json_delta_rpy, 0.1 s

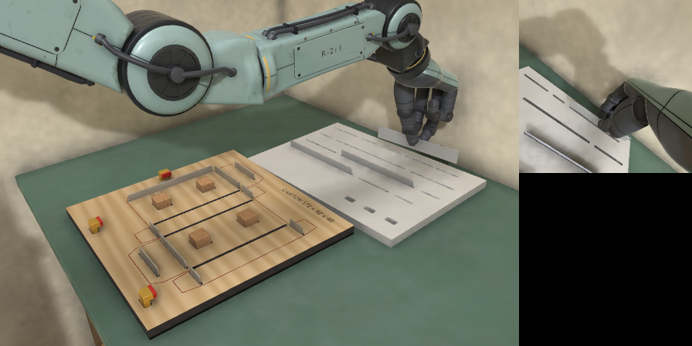R 866 -165 69, 4 -1 -100, 99 -9 4, 0, tips 19 48 148, 31 64 150, 8 64 149, -14 49 72. Base. Camera 110 -535 447, 61 63 -48, 70 -72 -5

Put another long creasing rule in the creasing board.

{"arm": {"position": {"x": -12.4, "y": 6.4, "z": 5.3}, "rotation": {"roll": -0.1, "pitch": -0.1, "yaw": 2.9}, "ring": {"ring_x": 0.0, "ring_y": 0.4, "ring_z": -0.9}}}
